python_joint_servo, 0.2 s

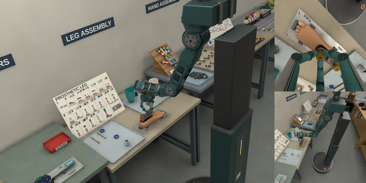R joints -6 19 67 -40 -85 -89, 493 -25 104, 0 0 -100, -15 99 0, 21, tips 0 -18 153, 16 9 153, -17 10 153. Torso joints 804. Base. Camera -581 993 1119, 65 -57 -50, -71 -69 -14
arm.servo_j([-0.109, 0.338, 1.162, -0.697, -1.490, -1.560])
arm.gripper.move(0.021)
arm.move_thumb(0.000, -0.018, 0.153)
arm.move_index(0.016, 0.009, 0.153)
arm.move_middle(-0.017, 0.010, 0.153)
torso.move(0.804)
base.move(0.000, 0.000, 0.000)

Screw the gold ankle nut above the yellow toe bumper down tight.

arm.servo_j([-0.108, 0.325, 1.182, -0.693, -1.464, -1.603])
arm.gripper.move(0.006)
arm.move_thumb(0.000, -0.017, 0.151)
arm.move_index(0.013, 0.008, 0.150)
arm.move_middle(-0.013, 0.007, 0.150)
